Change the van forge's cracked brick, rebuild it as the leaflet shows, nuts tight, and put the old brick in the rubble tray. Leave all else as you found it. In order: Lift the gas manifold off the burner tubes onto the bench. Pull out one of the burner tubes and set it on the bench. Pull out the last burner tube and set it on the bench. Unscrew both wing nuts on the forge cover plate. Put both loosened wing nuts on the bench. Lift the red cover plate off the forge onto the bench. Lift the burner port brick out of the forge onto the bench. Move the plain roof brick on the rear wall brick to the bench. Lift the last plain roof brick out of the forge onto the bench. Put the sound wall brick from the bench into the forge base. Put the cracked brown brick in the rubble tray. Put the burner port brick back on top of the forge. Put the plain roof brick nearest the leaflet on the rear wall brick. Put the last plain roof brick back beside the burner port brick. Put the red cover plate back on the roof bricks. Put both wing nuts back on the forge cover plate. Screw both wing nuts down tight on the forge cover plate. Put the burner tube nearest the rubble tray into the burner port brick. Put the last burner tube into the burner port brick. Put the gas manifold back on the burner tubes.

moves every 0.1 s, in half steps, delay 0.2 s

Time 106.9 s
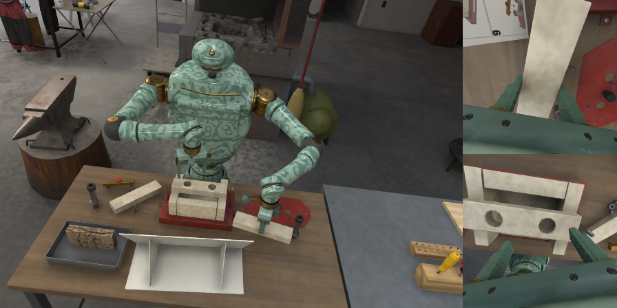C539 R478732487501600499406500467092e406685494 L552749444500600499530501595055e599691498

R463498512500462500500e467522518 L396452538500490500500
R463500512500462500500e469518518 L390464541500490500500
R465502512502460502500e469516516 L390478541500490500500
R463504510502460502500e471518518 L390488541500488502500
R465504510500460500500 L388498541500488502500
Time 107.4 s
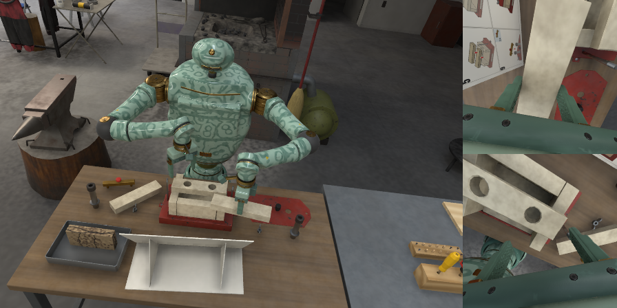C539 R469731490501600499423500436092e398689499 L528734453501600500521500598055e588681491

R465504512500462500500 L390506541498490500500
R463506514500462502500 L392516540498490500500
R463506512500462502500 L400522538500490502500
R465508512500460500500 L426530528500492502500
R465510512500460500500e472528528 L455532517
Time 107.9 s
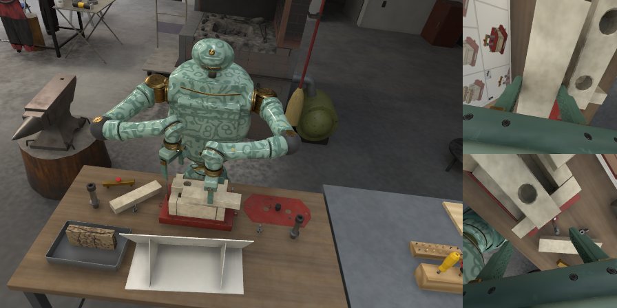C539 R459732492500600500451500413092e390694504 L499735463501600499511501599055e567678484

R465510512500460500500e474528530 L480522507
R465512510500460502500e476526529
R465514510500462502500
R465516512500462500500 L500498502500498500500
R465518512500462500500
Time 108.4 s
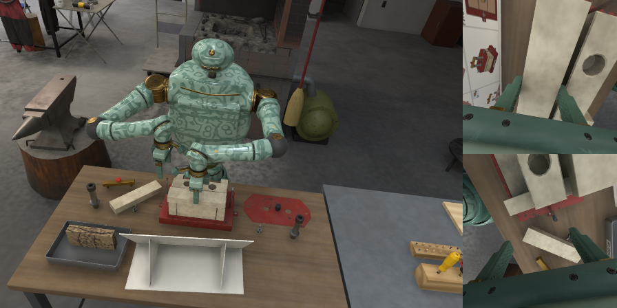C539 R449735495500600500487500401092e382700512 L488742467500600500507500600055e557681483

R463520512500460500500e470512538 L500498500
R465522512500460500500
R465524512498462500500
R465530512498460502500
R463534512500460502500
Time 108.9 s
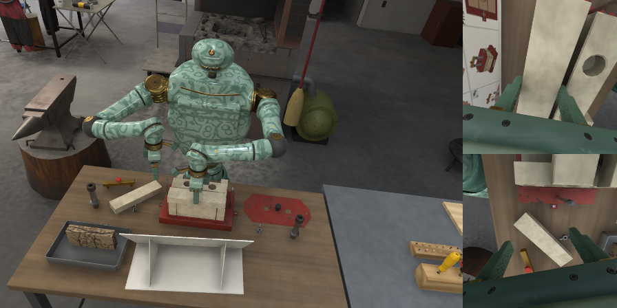C539 R440740498501600501522501403092e375706522 L487742467500600500506500600055e557682483

R463542512500460500500
R465552512500462500500e492548563
R469568510498466500500e504562568
R476588507498474500500
R486586505500484502500
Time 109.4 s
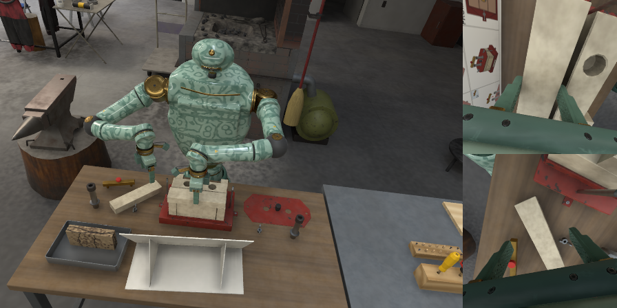C539 R430750501500600501555500417092e370715536 L488742467500600500506500600055e557681483

R494566502
R500538502
R500516502498500500500
hold
hold
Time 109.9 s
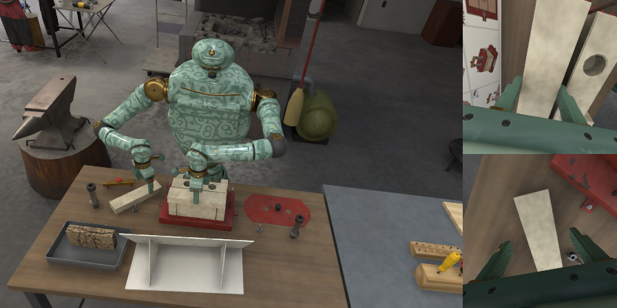C539 R426769502500600501566501425092e374728548 L488742467500600500506500600055e557681483

hold
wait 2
R502498500
hold
hold
R483502485500500500486e502504504 L502506500
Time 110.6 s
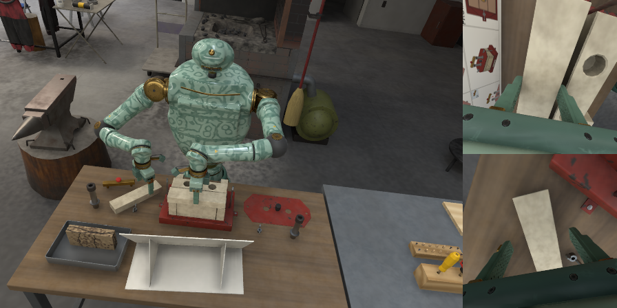C539 R427769502500600500566500425092e374729549 L488742467500600500506500600055e557681483

R464506468e502504506 L502514498502502502500
R460514462 L502516498
R466524468 L502512500
R481534481498500500500
R494536494
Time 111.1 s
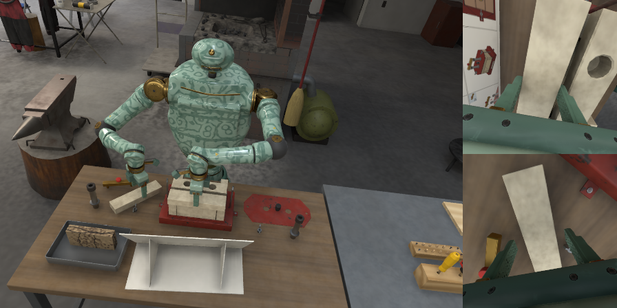C539 R420771495500600501566501425078e374729549 L488745466499600501507499600055e558684483

R500522500
hold
R500500502
hold
L500498500500500500500
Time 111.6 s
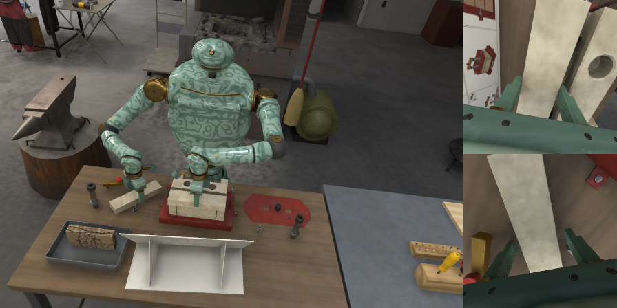C539 R419777494500600500566500425078e377733552 L488745466500600500507500600055e558684483

hold
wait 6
R500498500500500500460 L500498502500500500510
R500498500500500500460 L500498502500500500507
R500500502500500500460
R502500502500500500490
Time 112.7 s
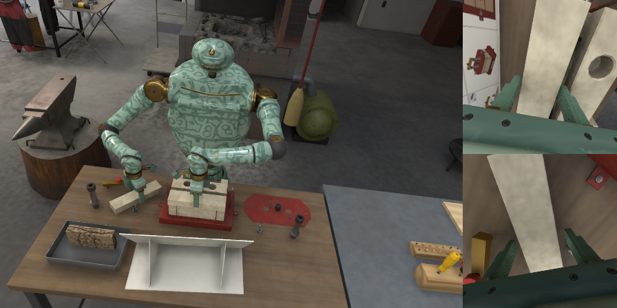C539 R418777494500600500566500425070e377733552 L488745466499600501507500600065e557684483

R502500502500500500490
R502500502500500500490 L500498500510500499500
L500494500524500499500
R500500500 L500488502532500498500
L500486504534500498500
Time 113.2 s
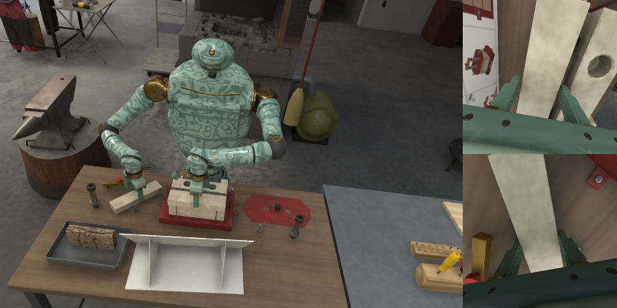C539 R419777494500600500566500425055e377733552 L488745466500600506507494600062e557684483

R500490500 L501488510526500498500
R500476500 L501494520
R502450500 L501498524
R504420502 L503498520
R512400501500504500500 L500492508
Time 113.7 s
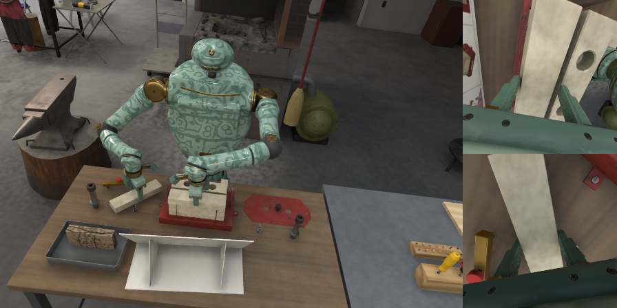C539 R419774494500600500566500425055e376732551 L488742469501597526507474596063e553683483

R522392503500506500500 L500484498
R536394506500510500500 L504470496500498500500
R551400507502516500500 L510458501500494500500
R565408508502520500500e515438417 L529456508498484500500
R577418509500524500500e529438412 L553464513496474500500
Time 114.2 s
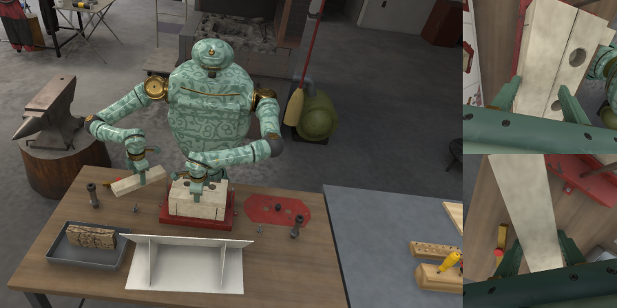C539 R424749495500600500561500421055e369715538 L489738470501597526506474596062e554681483

R589428511500528500500e539428408 L569474516494466500500
R597440512500530500500e551428407 L575486518494462500500
R601452512500530498500 L577496519494460498500
R605462512500532498500 L579500519496460498500
R609474514502534498500 L579504519496460498500
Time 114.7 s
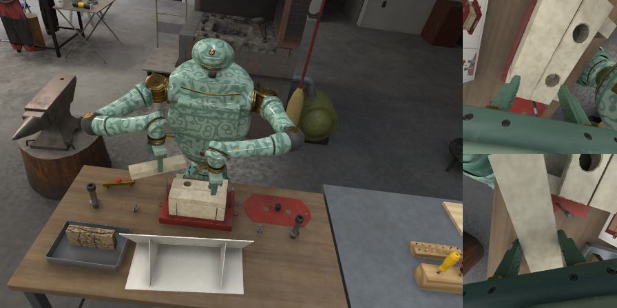C539 R446731497499600500540500409055e377698515 L503731473495598521480479596062e571674485

R611484513500534500500e600468432 L579508519494460496500
R609498514500534500500 L577512519494462496500
R609512514500534498500 L579514519496460496500
R599530512500530498500 L579516517496460496500
R585548511500526498500e585536483 L579518519496462494500
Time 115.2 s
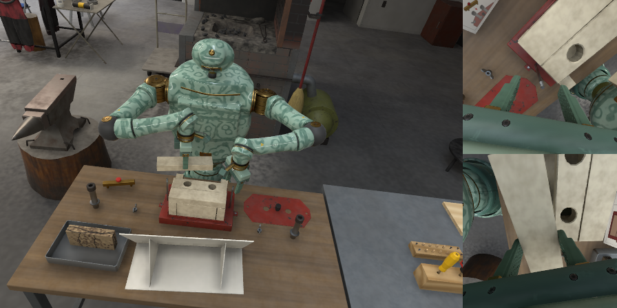C539 R474728500499600500511500401055e401687497 L524733478491599512446485583062e594673495

R559556509500518498500e556552495 L577522519496462494500
R530556504 L579524519496460494500
R510538503498504498500 L579528519498460494500
R502516502 L579532521498460494500
R502500502500500500500 L579536521498462494500
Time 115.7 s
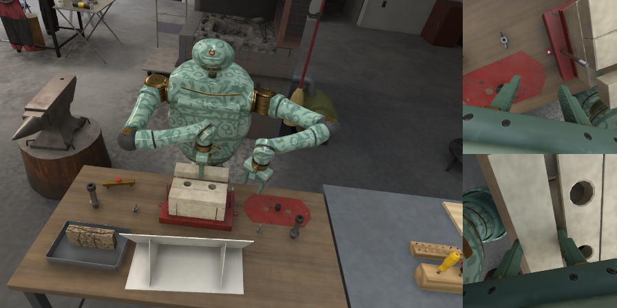C539 R490741501500600500494500400055e419695492 L545739483492600505419490558062e612675509

L581542521498462494500
R500498500 L581550521498462492500
L579556521498460492500
L575570520500462492500
L567584518500468494500
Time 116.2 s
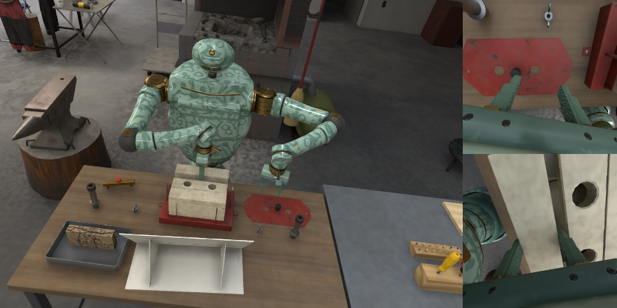C539 R490742501500600500494500400055e419697493 L566751488496600501404496526062e624680527

L549582513500478496500
L527566508498488496500
L508542504
L502518502
L500502502500500500500
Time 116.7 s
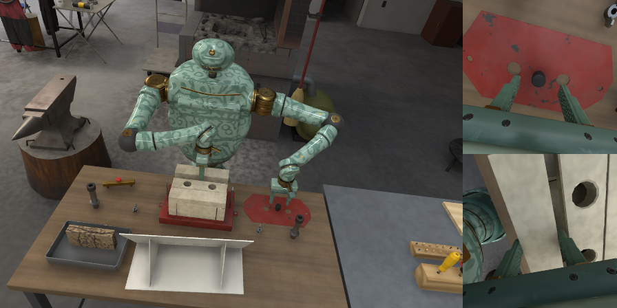C539 R490742501500600500494500400055e419697493 L579769491500600500400500505062e627685536

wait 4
R498498502 L498498500
hold
hold
hold
R500506500 L500518500500500502488
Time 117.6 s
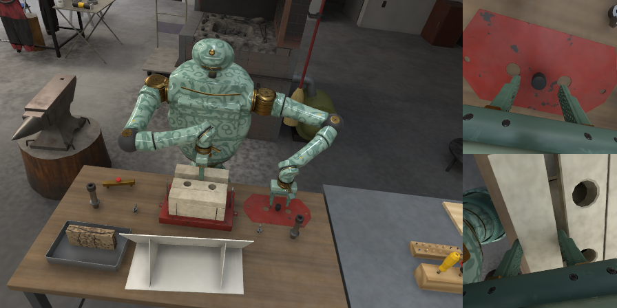C539 R490742502500600500494500400055e419697493 L578770491500600500400500505062e627686535

R502512500 L502538500
R500514500 L502542500
R500510500 L500534502
R500506502498500498500 L498520502
R500500502
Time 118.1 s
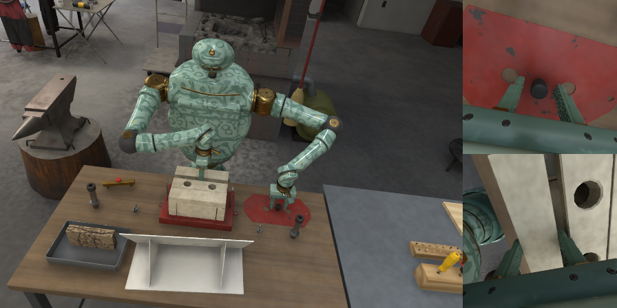C539 R490745501500600500494500400055e419699493 L579778491499600500400499505050e626687533

hold
hold
R500500500500500500510 L500498500498500500460
R500500502500500500507 L500498500498500500460
L500500502500500500460
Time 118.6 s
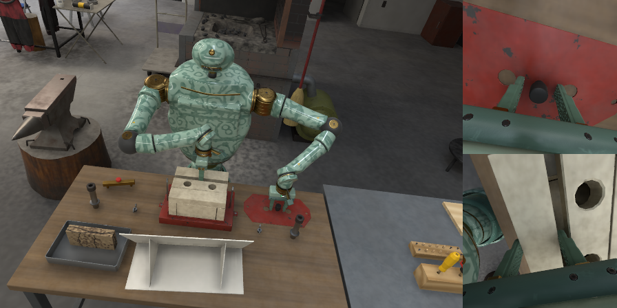C539 R490746501500600499494499400061e418700494 L579779491499600500400499505050e625688532

L498500502500500502490
R500498500498500500500 L500500502500500502490
R500492500486500501500 L500500502500500500490
R500486500472500502500
R498484502466500502500e515472491
R498486498466500502500e522474493
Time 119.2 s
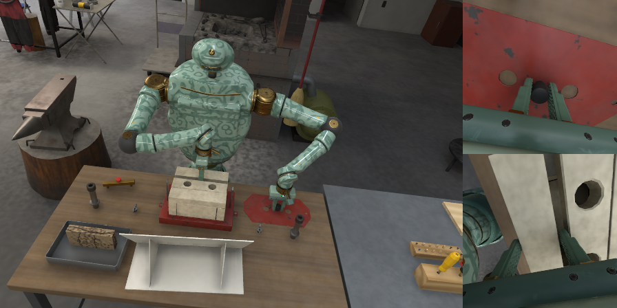C539 R490745501500600495494495400062e419699493 L579779491499600499400499504025e626688533

R499492488478500501500
R499496480
R497498480
R499498488
R500490498
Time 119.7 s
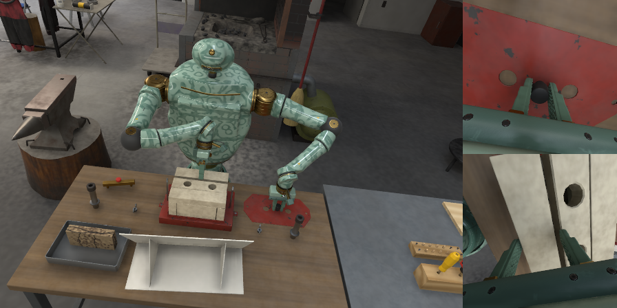C539 R490743499499596474494474404063e422694492 L579779491499600499400499504025e626688533

R500480506
R494464504500504500500
R488454499502508500500
R469454492504520500500
R453460487504530500500e458456504 L500496502
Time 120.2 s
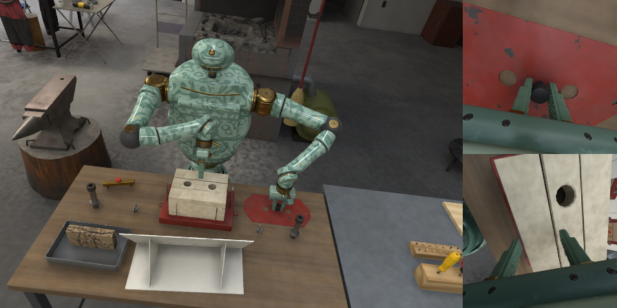C539 R489739498499596474493474404062e421690491 L579779491499600499400499504025e626688533

R441470483506536500500e447466511 L500484502
R439478484508538500500e443472515 L500464500
R439484486506538498500 L498430498500500500500
R437490486506538498500 L496400500
R437494484506538498500 L494386500
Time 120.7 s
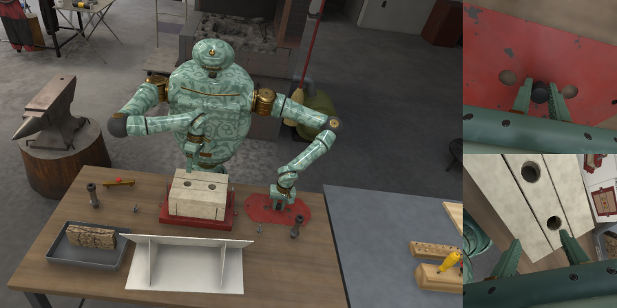C539 R477729494493598480468478408062e410679493 L579777491499600500400499505025e626687534

R437496484506540498500 L490382497
R439500484506540498500 L480384495
R439502484504538496500e450506529 L466386496498500502500
R439506484504538496500 L446390495e490470467
R439508484504538496500 L427400492
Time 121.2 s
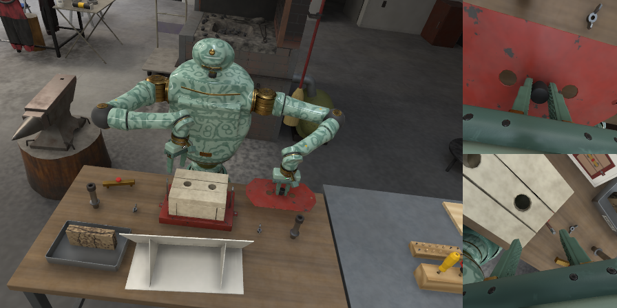C539 R461728490490599488437484424062e394676500 L577751491500600500400500504025e628682540

R439512484504540496500 L411416491
R439518484504540496500 L397434492
R441522484504538494500 L389450493
R441524481504538494500 L383464493
R441530483502538494500 L381476493
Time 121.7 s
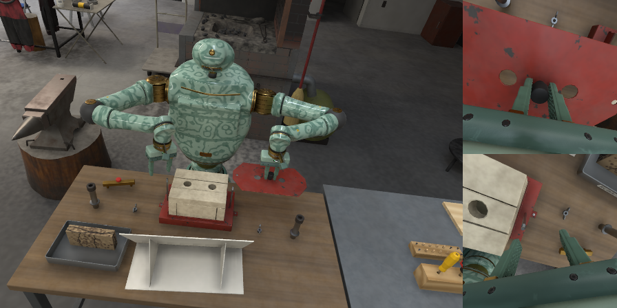C539 R445731485491599495414490451062e381678509 L558729490499600500400499504025e622673524

R441538483502538494500 L379486491
R441550483502538494500 L381496491498500500500
R443564481500538494500 L381502493
R449580483500534494500 L381508493
R455594487500530496500 L381512493
